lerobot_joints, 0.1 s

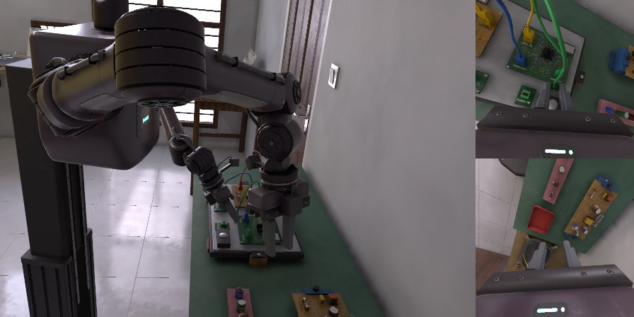R joints 122 41 -122 118 -74 8 -150, 450 -198 326, 13 -10 -99, 75 67 3, 33. L joints -26 57 -41 131 29 -58 68, 332 222 120, 55 7 -83, 41 -89 20, 16. Torso joints 890. Base. Camera 405 -834 768, -7 92 -40, 99 11 9
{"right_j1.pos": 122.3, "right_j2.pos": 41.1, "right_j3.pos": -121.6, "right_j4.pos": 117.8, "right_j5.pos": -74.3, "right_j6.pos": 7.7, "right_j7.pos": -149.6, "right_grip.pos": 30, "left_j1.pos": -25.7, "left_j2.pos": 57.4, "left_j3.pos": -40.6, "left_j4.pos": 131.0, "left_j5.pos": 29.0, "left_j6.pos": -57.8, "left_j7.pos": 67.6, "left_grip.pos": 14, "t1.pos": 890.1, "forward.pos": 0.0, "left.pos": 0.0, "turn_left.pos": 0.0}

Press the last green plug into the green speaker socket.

{"right_j1.pos": 122.5, "right_j2.pos": 41.3, "right_j3.pos": -121.6, "right_j4.pos": 118.0, "right_j5.pos": -74.4, "right_j6.pos": 7.7, "right_j7.pos": -149.5, "right_grip.pos": 30, "left_j1.pos": -26.3, "left_j2.pos": 62.8, "left_j3.pos": -51.2, "left_j4.pos": 129.9, "left_j5.pos": 48.5, "left_j6.pos": -47.8, "left_j7.pos": 49.5, "left_grip.pos": 0, "t1.pos": 889.5, "forward.pos": 0.0, "left.pos": 0.0, "turn_left.pos": 0.0}
